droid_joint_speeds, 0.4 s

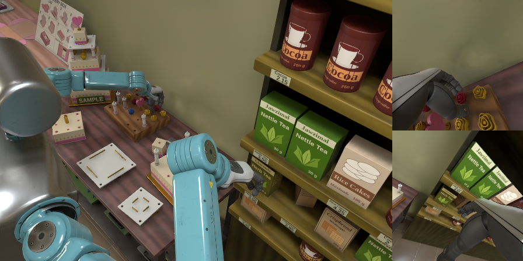R joints 126 76 -75 128 84 -97 59, 449 -330 397, 0 0 -100, 98 -18 0, 96, tips 15 -12 123, 21 106 124, 4 106 125. L joints 74 44 -70 70 37 -61 64, 674 387 64, 0 0 -100, -87 -49 0, 34, tips 15 -22 124, 24 -72 125, 6 -71 125. Torso joints 187. Base. Camera 112 -629 1007, 45 58 -68, 81 -59 3

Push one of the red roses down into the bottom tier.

[0.00, 0.00, 0.00, 0.00, 0.00, 0.00, 0.00, 0.00, 0.000, 0.000, 0.000, 0.000, 0.000, 0.000, 0.000, 0.000, 0.000, 0.00, 0.00, 0.00, 0.00, 0.00, 0.00, 0.00, 0.76, 0.000, -0.014, 0.000, 0.000, 0.019, 0.000, 0.000, 0.018, 0.000, 0.000, 0.000, 0.000, 0.000]
